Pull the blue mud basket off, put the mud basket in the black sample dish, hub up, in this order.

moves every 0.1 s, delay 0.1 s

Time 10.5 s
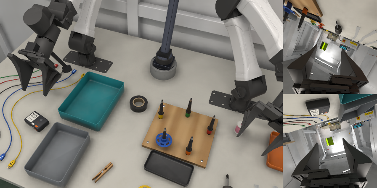C549 R413660383471544415595499467075 L567662341436541435577526441075

hold
R507498496501496500500
R517496489504490500500
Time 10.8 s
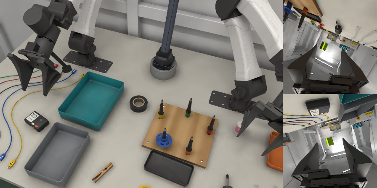C549 R413660383472545415595499468075 L567662341436541435577526441075

R529492482506484501500
R539489477506481501500
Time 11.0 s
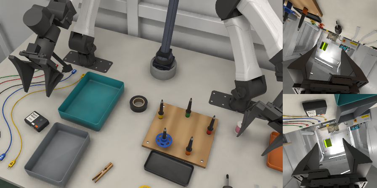C549 R419659380481548415598500478075 L567662341436541435577526441075

R547489477506479502500
R554492478507477502500
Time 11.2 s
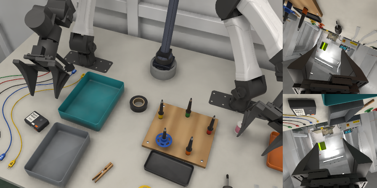C549 R425658376489551414599501488075 L567662341436541435577526441075

R559494481507477502500
R563495484506477502500
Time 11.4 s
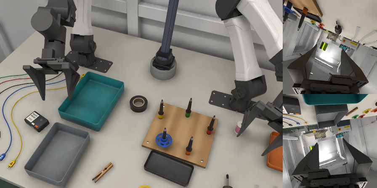C549 R436656372502555416600502504075 L567662341436541435577526441075

R566498486506477503500
R566502487506477503500
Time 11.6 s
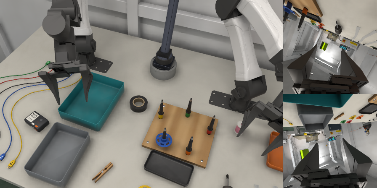C549 R452656368518559421597503524075 L567662341436541435577526441075

R565505489506476503500
R564507491505476502500
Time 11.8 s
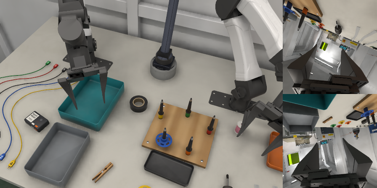C549 R462656366526561425593504536075 L567662341436541435577526441075

R565507491505476502500
R567507491506475503500
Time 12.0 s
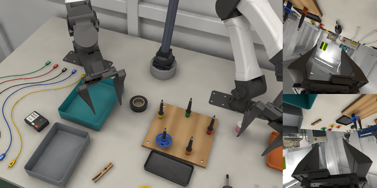C549 R474658364537564432586503550075 L567662341436541435577526441075

R565508492506474503500
R560511494505474502500
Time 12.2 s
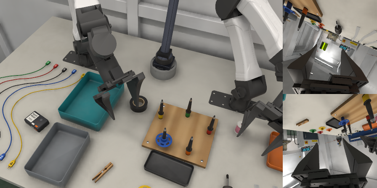C549 R487659362546567442577503564075 L567662341436541435577526441075

R551513496505475502500
R542513496505477503500
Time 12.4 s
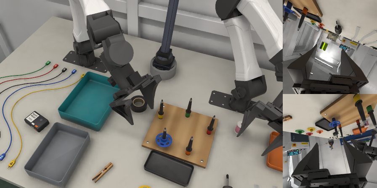C549 R498661361555569452564502576075 L567662341436541435577526441075

R531510496504483502500
R522508495502490500500
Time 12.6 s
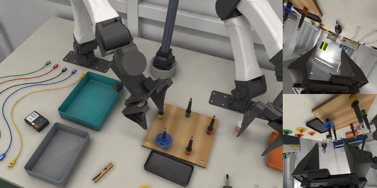C549 R506663359560572464551500586075 L567662341436541435577526441075

R514506496
R508504497500498500500
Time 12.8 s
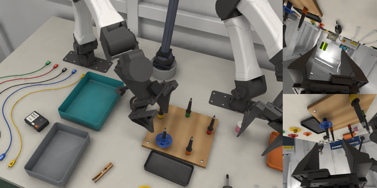C549 R508664358561572466549500587075 L567662341436541435577526441075

hold
hold
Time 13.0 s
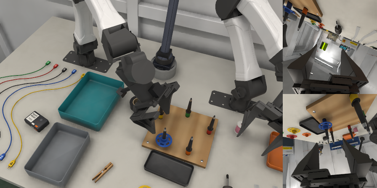C549 R509664358561572467548500588075 L567662341436541435577526441075

R507508495498498501492
R510516491498497502484
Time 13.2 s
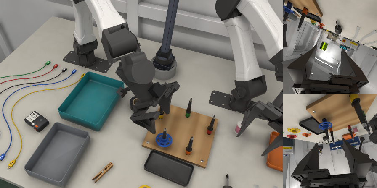C549 R509665358561572467548500588067 L567662341436541435577526441075

R512523488497496503500
R511526488497495503491
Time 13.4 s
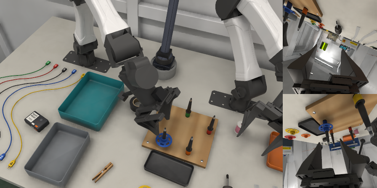C549 R511670356560573467546502589059 L567662341436541435577526441075

R509528491498496503500
R507528495499497502492
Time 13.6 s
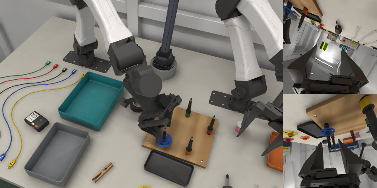C549 R512675355560574468543504590050 L567662341436541435577526441075

R505522497
R503517500
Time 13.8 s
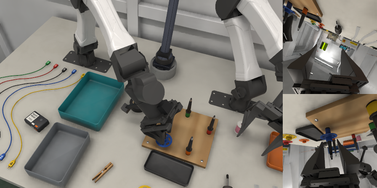C549 R513678354560573468542505590042 L567662341436541435577526441075

R502514501
R501512502
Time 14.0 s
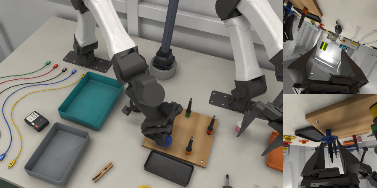C549 R513679353560573468542505590042 L567662341436541435577526441075

hold
hold
R498506504501500501490
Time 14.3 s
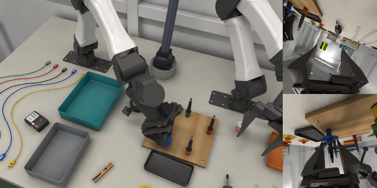C549 R514679353560573467542505590042 L567662341436541435577526441075

R496502504500500500460
R496501504499500500465
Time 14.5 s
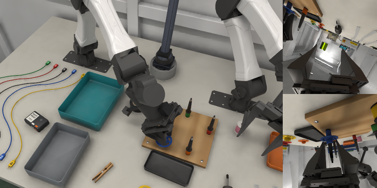C549 R514679353561573468542505590024 L567662341436541435577526441075

hold
hold
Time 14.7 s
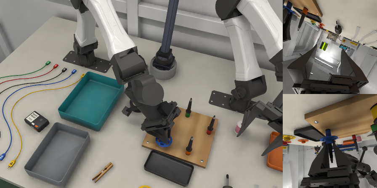C549 R513679353561572467542506590017 L567662341436541435577526441075

R496500503
R497492502
R498482502
R497470501
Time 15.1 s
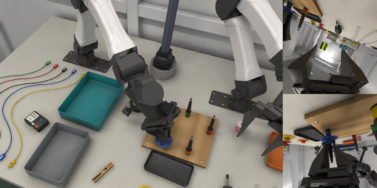C549 R513679353561572466542506590017 L567662341436541435577526441075

R498458502
R498446502
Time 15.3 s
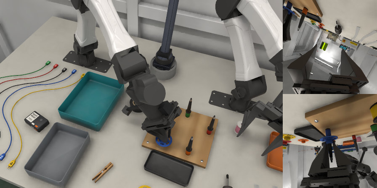C549 R513677353560573467542506591017 L567662341436541435577526441075

R498440502
R498449503
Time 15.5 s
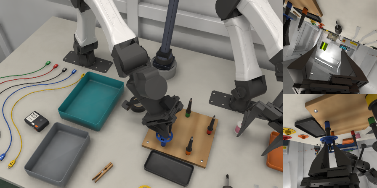C549 R513669353560573468542506591017 L567662341436541435577526441075

R498466503500500499500
R498481504
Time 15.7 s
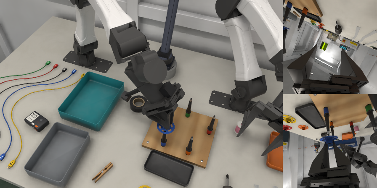C549 R513658353561572466542507590017 L567662341436541435577526441075

R498486503
R499488501
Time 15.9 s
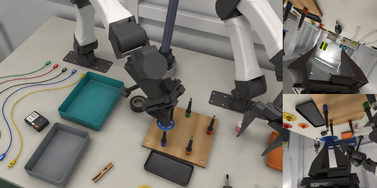C549 R513657354560573467542507591017 L567662341436541435577526441075

R500489500
R500492499
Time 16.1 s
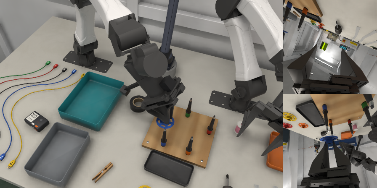C549 R513655354560573467542506591017 L567662341436541435577526441075

hold
hold
hold
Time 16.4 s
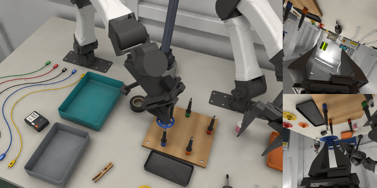C549 R513655354560573467542506591017 L567662341436541435577526441075

R502500491501497499500
R505505481502494500500
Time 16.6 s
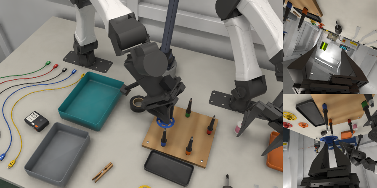C549 R513655353561573468541506591017 L567662341436541435577526441075

R507509473502491500500
R506512472503488500500
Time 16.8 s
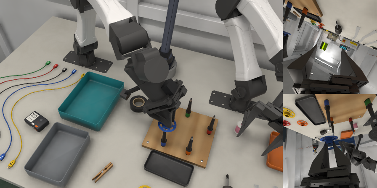C549 R514656348562573472535506593017 L567662341436541435577526441075

R505518472503486500500
R505525473502485500500
